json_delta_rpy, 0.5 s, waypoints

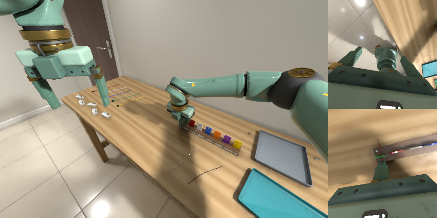R 624 -190 43, 19 -22 -96, -76 -65 0, 0. L 509 133 276, 0 0 -100, -10 -99 0, 110. Base. Camera 218 -18 442, 79 -16 -60, -20 -98 0

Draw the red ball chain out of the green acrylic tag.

{"right": {"position": {"x": -34.8, "y": 41.4, "z": 9.0}, "rotation": {"roll": 0.1, "pitch": 0.5, "yaw": 0.0}}, "left": {"position": {"x": -0.3, "y": 0.1, "z": 0.2}, "rotation": {"roll": 0.0, "pitch": -0.1, "yaw": 0.0}}, "base": {"forward": 0.1, "left": -0.1, "turn_left": 0.0}}
